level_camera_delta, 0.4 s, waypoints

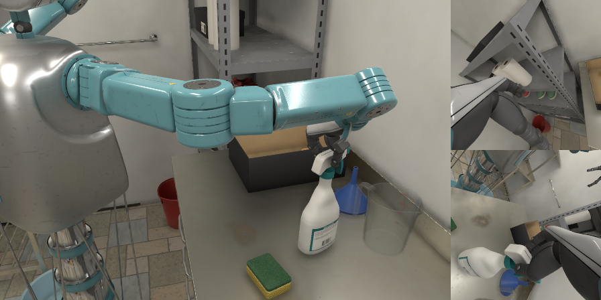R 217 383 675, 28 94 20, -59 0 81, 18, tips 17 30 124, 20 63 125, 5 63 125. L -194 67 1212, 0 100 0, -54 0 -84, 96, tips 15 12 123, 21 -106 124, 4 -106 125. Camera 640, -1 46 89, 100 3 0

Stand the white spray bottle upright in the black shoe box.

R498425501500501500485t502528488i500480492m500490496 L499500500
